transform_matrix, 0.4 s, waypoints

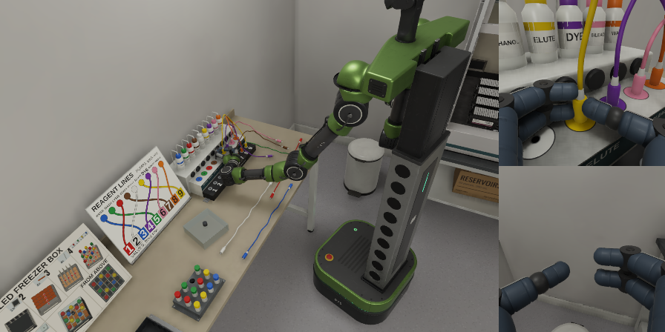R 329 -638 930, 53 -84 -6, -84 -54 8, 22, tips 0 -20 130, 12 19 131, -12 19 131. L 725 340 896, 95 -29 -6, -30 -95 -10, 3, tips 0 9 124, 12 -11 130, -12 -12 132. Base. Camera -507 1256 2121, 56 -49 -67, -71 -70 -7
right matrix: 0.102 -0.840 0.532 0.329 -0.011 -0.536 -0.844 -0.638 0.995 0.080 -0.064 0.930; gripper: 0.022; thumb: 0.000 -0.020 0.130; index: 0.012 0.019 0.131; middle: -0.012 0.019 0.131
left matrix: 0.023 -0.296 0.955 0.725 -0.113 -0.950 -0.292 0.340 0.993 -0.101 -0.055 0.896; gripper: 0.003; thumb: 0.000 0.009 0.124; index: 0.012 -0.011 0.130; middle: -0.012 -0.012 0.132
base: 0.000 0.000 0.000

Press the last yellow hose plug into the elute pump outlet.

right matrix: 0.102 -0.840 0.532 0.329 -0.012 -0.536 -0.844 -0.638 0.995 0.079 -0.065 0.930
left matrix: 0.020 -0.295 0.955 0.725 -0.110 -0.950 -0.291 0.340 0.994 -0.099 -0.051 0.897; gripper: 0.000; thumb: 0.000 0.004 0.122; index: 0.012 -0.005 0.125; middle: -0.012 -0.004 0.125
